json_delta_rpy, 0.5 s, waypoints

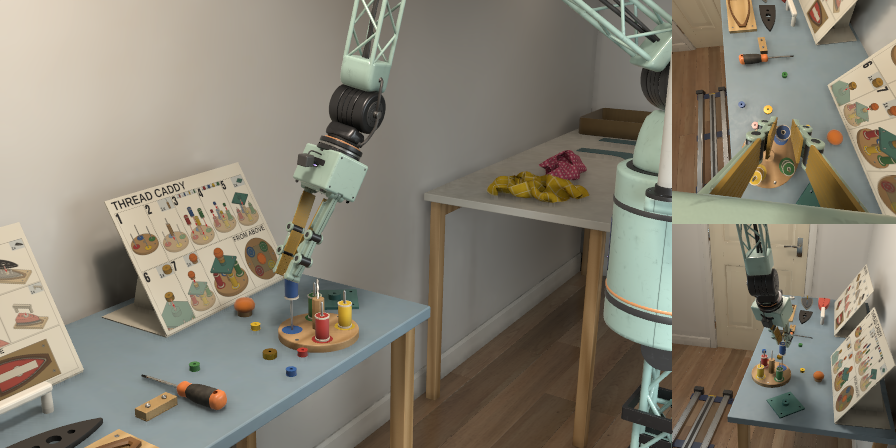R 588 570 152, 15 46 -87, 95 -31 0, 28. Base. Camera -423 1753 713, 58 -76 -29, -80 -60 -1

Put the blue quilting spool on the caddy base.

{"arm": {"position": {"x": 0.2, "y": 0.5, "z": -63.6}, "rotation": {"roll": 0.1, "pitch": -0.1, "yaw": -0.1}, "grip": 0.13}, "base": {"forward": 0.0, "left": 0.1, "turn_left": 0.0}}
